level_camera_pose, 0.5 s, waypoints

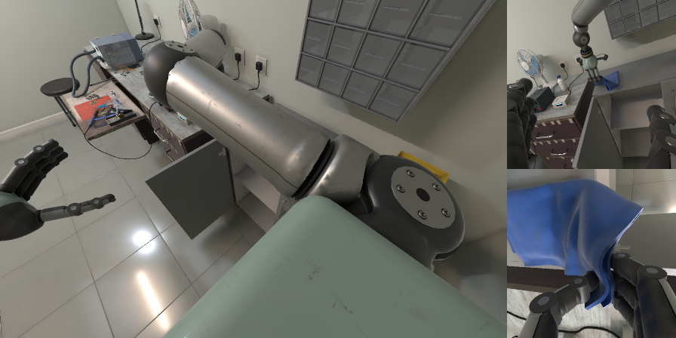R -102 473 657, 12 97 23, -71 24 -66, 0, tips 0 0 142, 23 15 147, 0 18 149, -23 15 147. L -364 306 229, 55 8 83, 73 43 -53, 126, tips 0 76 145, 23 -74 147, 0 -74 147, -23 -74 147. Camera 1393, 0 78 63, 100 0 0
R475618414512597523429524434000t500500500i500500500m500500500r500500500 L409576307555508583573543447126t500500500i500500500m500500500r500500500

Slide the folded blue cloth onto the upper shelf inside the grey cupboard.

R481578392472595515429490430000t500518488m500478491
